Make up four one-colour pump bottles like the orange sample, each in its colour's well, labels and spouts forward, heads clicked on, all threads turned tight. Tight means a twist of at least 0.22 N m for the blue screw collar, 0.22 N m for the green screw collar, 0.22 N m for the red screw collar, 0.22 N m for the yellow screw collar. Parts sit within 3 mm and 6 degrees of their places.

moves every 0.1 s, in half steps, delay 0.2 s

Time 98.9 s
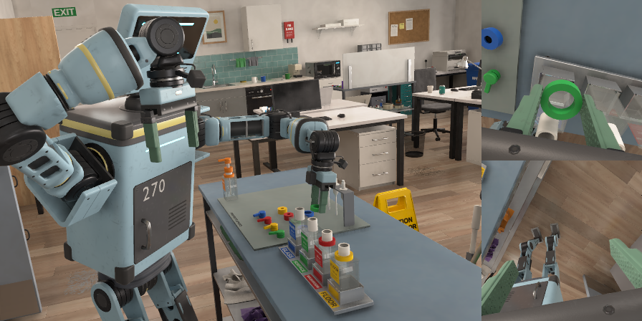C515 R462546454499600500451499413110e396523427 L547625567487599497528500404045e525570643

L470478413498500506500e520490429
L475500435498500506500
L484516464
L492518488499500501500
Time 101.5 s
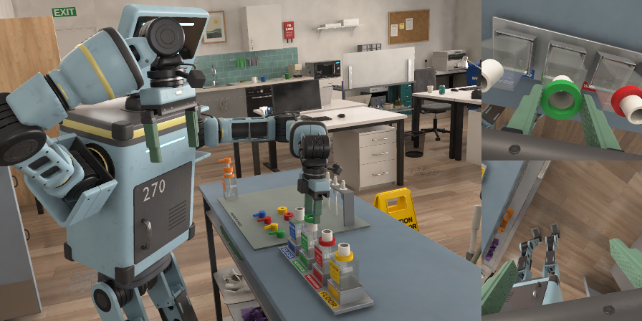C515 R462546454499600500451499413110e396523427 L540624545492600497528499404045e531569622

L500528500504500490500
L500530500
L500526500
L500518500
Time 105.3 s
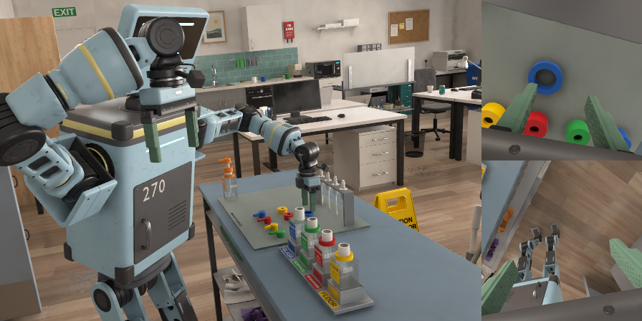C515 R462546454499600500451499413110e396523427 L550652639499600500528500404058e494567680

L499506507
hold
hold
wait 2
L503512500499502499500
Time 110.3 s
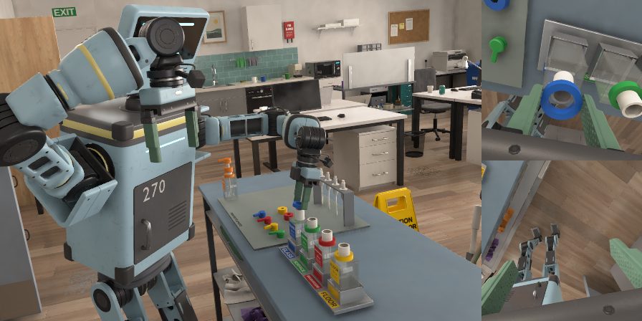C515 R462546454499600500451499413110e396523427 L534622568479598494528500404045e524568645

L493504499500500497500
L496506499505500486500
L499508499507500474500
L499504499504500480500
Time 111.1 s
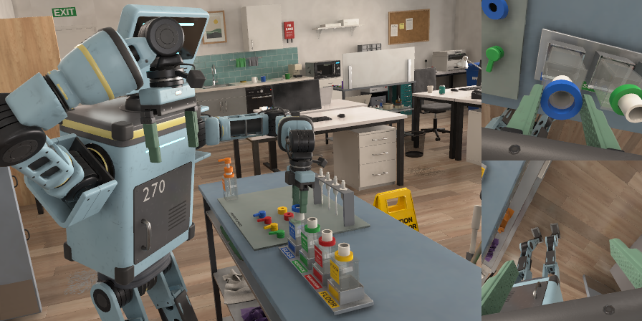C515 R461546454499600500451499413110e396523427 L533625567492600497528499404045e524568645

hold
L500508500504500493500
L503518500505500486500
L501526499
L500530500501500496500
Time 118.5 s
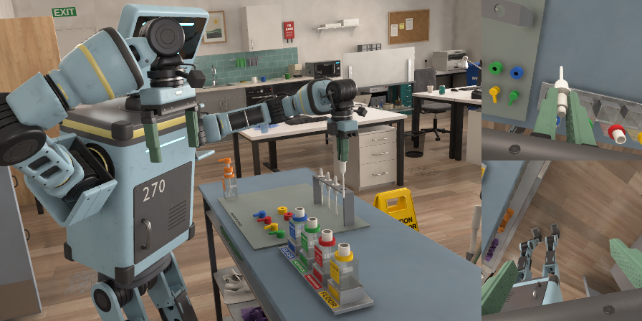C515 R462546454499600500451499413110e396523427 L570591577500600500528500404011e526556640

L476496394
L476498394
L478496395
L476496394
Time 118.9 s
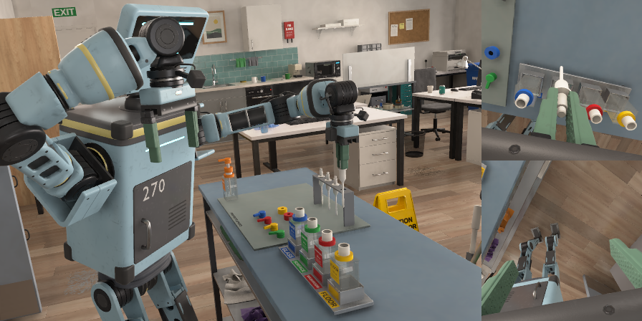C515 R462546454499600500451499413110e396523427 L565590554500600500528500404011e531554623

L476496394
L476496394
L478496395
L478498395
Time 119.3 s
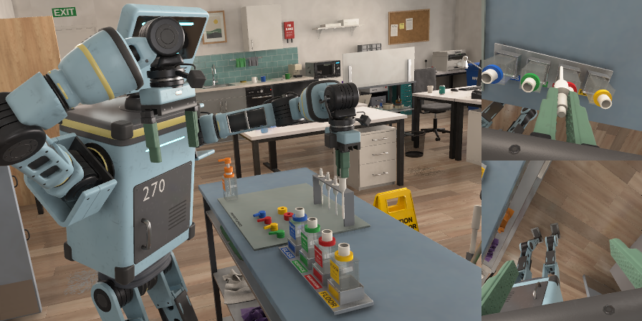C515 R462546454499600500451499413110e396523427 L560589531500600500528500404011e531552603

L477500399
L477500405
L483502426
L490506451
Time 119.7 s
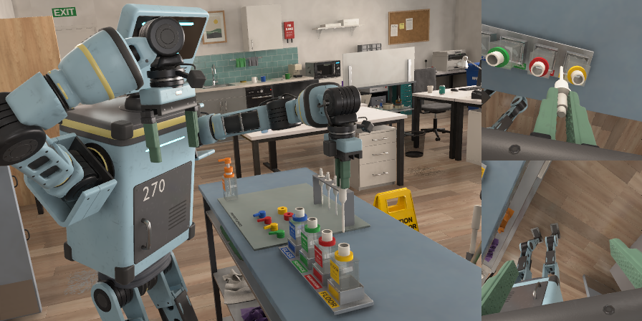C515 R462546454499600500451499413110e396523427 L554589508499600500528500404011e526550580

L496506475
hold
hold
hold
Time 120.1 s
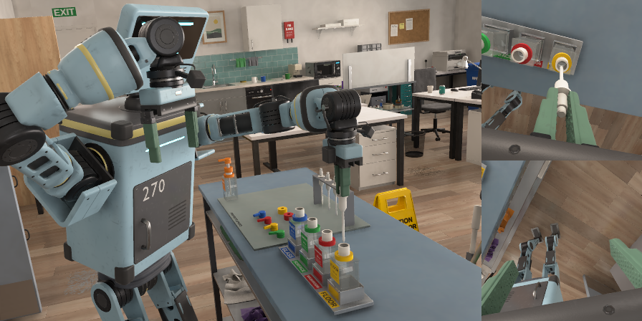C515 R462546454499600500451499413110e396523427 L552590499500600500528500404011e520550567

hold
hold
L500516500
L501534499
L501560499
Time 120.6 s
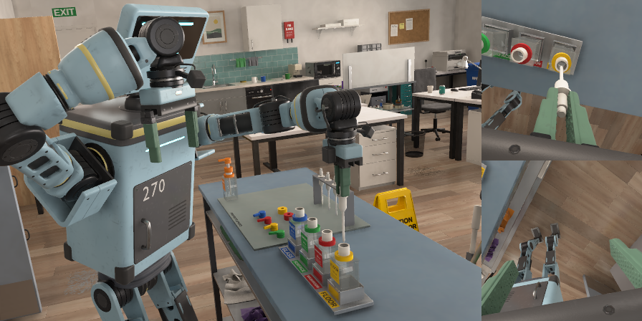C515 R462546454499600500451499413110e396523427 L552590499500600500528500404011e520550567

L500582500
L499592501
L500588500
L500566500
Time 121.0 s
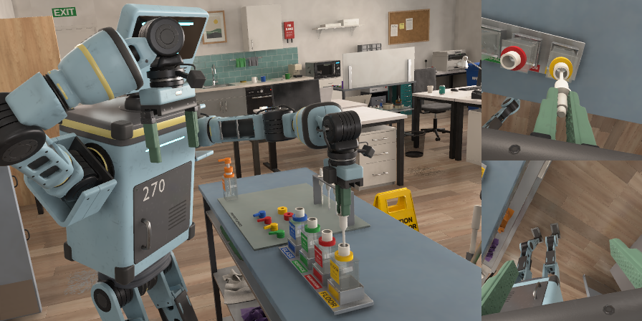C515 R462546454499600500451499413110e396523427 L552605499500600500528500404011e521557569

L500546500
L500534500
L500532500
L500526500
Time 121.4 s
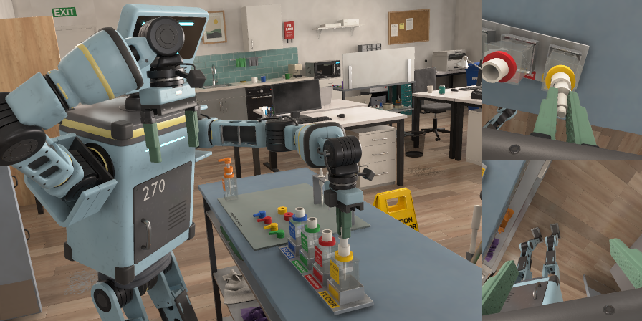C515 R462546454499600500451499413110e396523427 L552618499500600500528500404011e523564570

L500518500
L500508500
hold
hold
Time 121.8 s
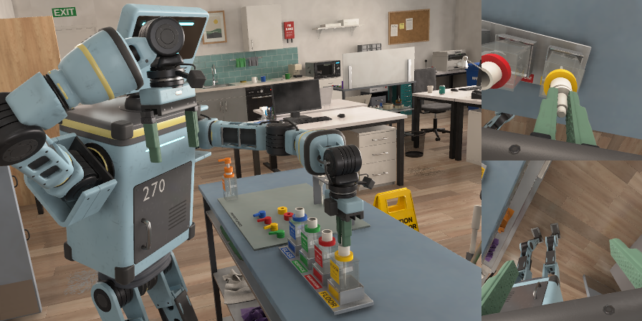C515 R462546454499600500451499413110e396523427 L552623499500600500528500404011e522567570

hold
hold
L500500500
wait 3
L500500500500500500517
hold
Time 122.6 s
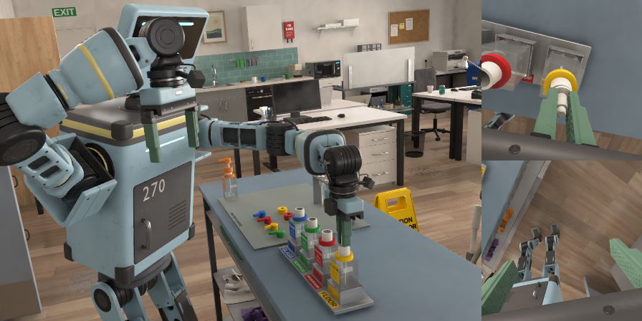C515 R462546454499600500451499413110e396523427 L552623499500600500528500404011e522567570

hold
hold
L500496500
L500484500
L503466505
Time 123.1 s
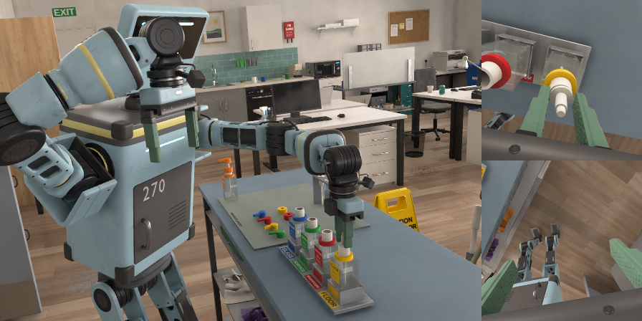C515 R462546454499600500451499413110e396523427 L552623499500600500528500404028e522567570

L506448521
L507446543
L512464577
L516484602
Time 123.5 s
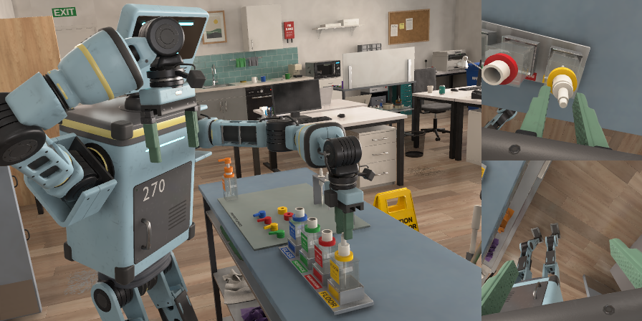C515 R461546454499600500451499413110e396523427 L553616501500600500528500404028e524564572

L520496611
L520500611
L518502609
L518502609
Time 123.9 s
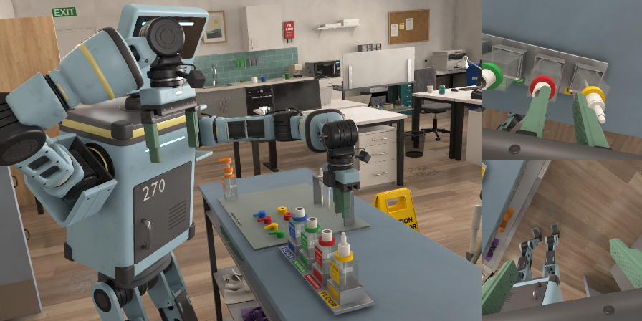C515 R462546454499600500451499413110e396523427 L557610523501600500528499404028e532562599

L517504608
L518504609
L520504608
L520504608
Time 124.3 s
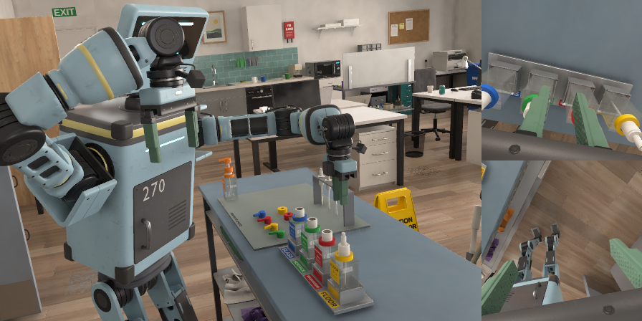C515 R462546454499600500451499413110e396523427 L560611544501600500528499404028e532563616

L518504609
L518504609
L520504608
L520504608
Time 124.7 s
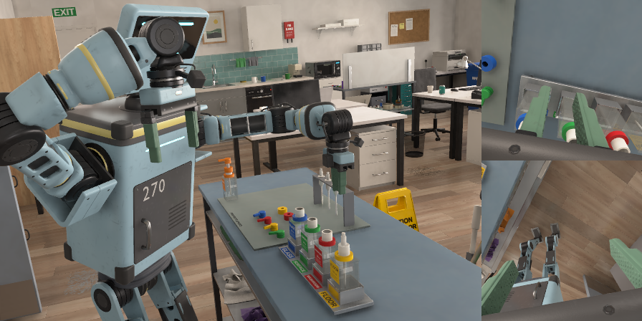C515 R462546454499600500451499413110e396523427 L564612568501600500528499404028e528564636

L518504607e465494567
L518504609
L518504607
L520504608
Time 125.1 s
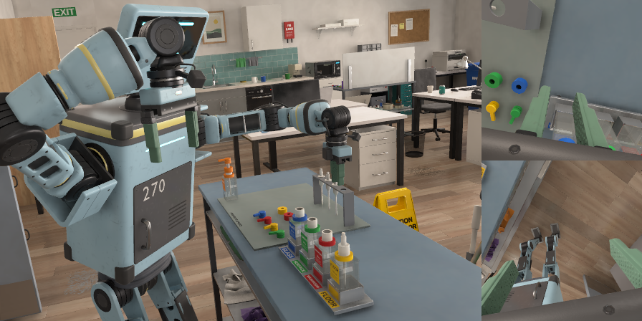C515 R462546454499600500451499413110e396523427 L569613592500600500528500404028e521564652

L520506608
L519506605
L516508597
L514510581
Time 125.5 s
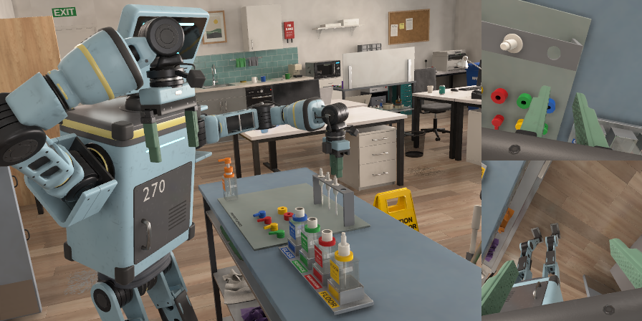C515 R462546454499600500451499413110e396523427 L573614616500600500528500404028e512564664

L509510556
L506508532
hold
hold
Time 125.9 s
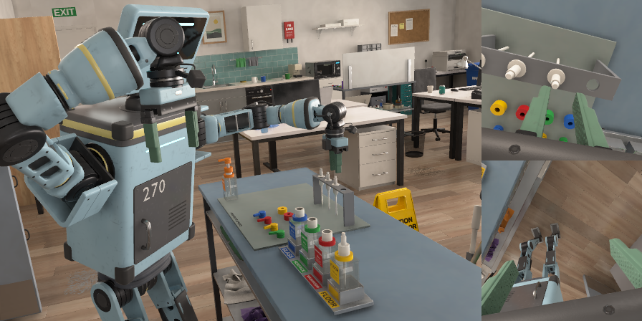C515 R462546454499600500451499413110e396523427 L576616633500600500528500404028e507565669

hold
hold
hold
L500510500
L497524500
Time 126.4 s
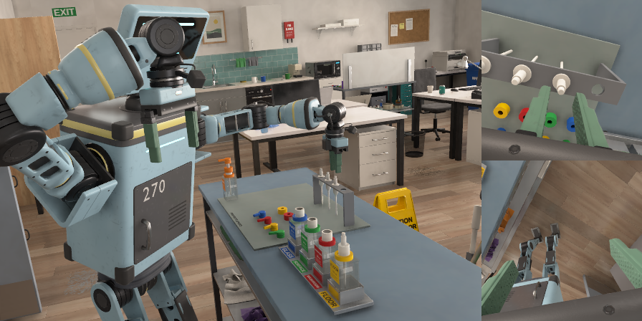C515 R462546454499600500451499413110e396523427 L576616635500600500528500404028e507565669

L497542500
L499552501
L499546501
L500530500
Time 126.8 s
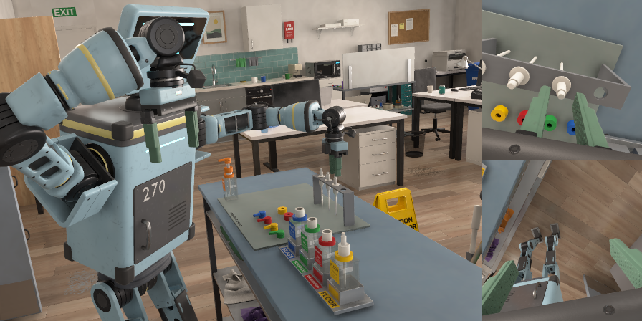C515 R462546454499600500451499413110e396523427 L576621635500600500528500404028e507566670

L500514500
hold
hold
hold
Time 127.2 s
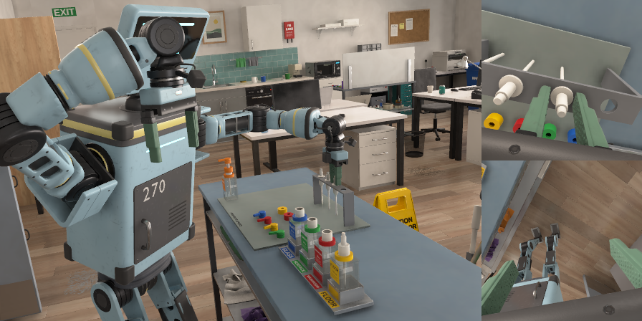C515 R462546454499600500451499413110e396523427 L576628635500600500528500404028e507567669

hold
L501500499499500501472
hold
hold
hold
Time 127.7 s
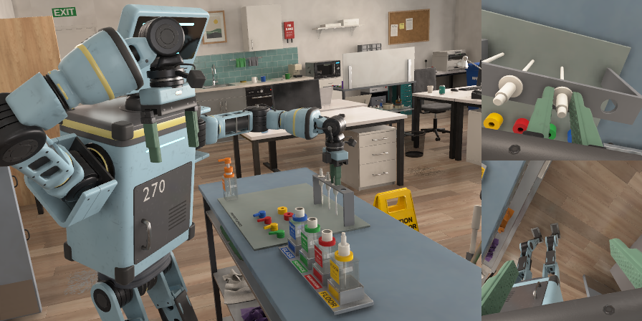C515 R462546454499600500451499413110e396523427 L576628635500600500528500404014e507567669

L500492500
L500480500501500499500
L500456500
L500428500
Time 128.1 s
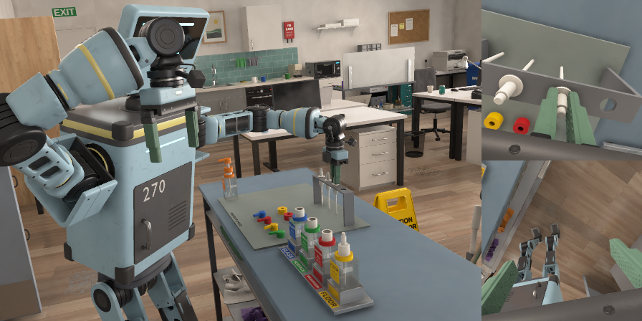C515 R462546454499600500451499413110e396523427 L576627635500600500528500404011e507567669

L500406500e501476499
L500394500
L498398487
L492414466
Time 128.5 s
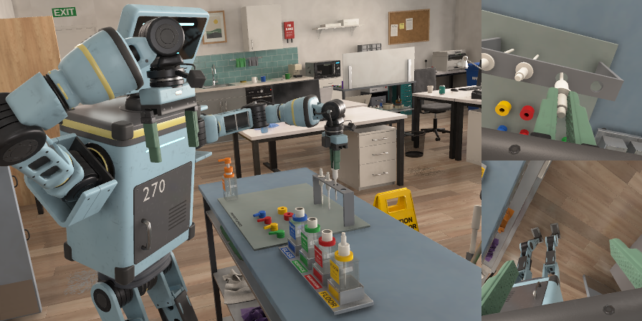C515 R462546454499600500451499413110e396523427 L576610635501600500528500404011e507564670

L485436439
L477460411
L472480395
L472490393
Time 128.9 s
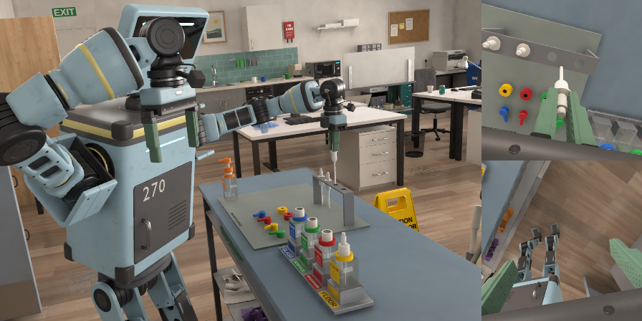C515 R462546454499600500451499413110e396523427 L572593623501600500528500404011e511560665

L473494391
L472494390
L471496391e534488447
L472496393e532486443
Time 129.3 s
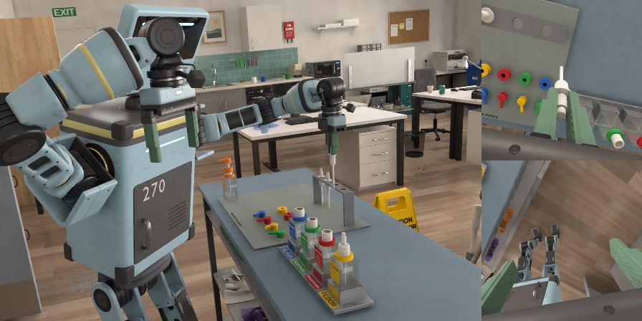C515 R462546454499600500451499413110e396523427 L567591602500600500528500404011e517559658

L472494393e533488436
L472496393
L472498393
L472496393
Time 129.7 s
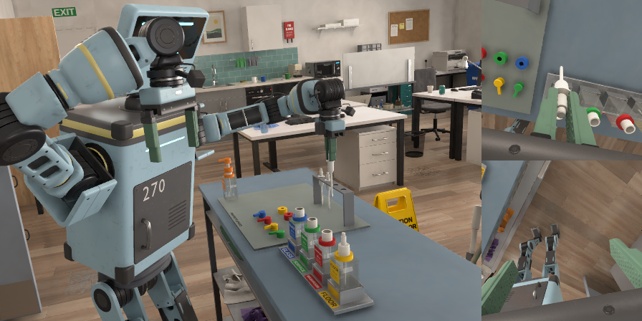C515 R462546454499600500451499413110e396523427 L561590578500600500528500404011e524557645

L472494393
L472494393e516484413
L472496393e509468412
L472498393e503470409
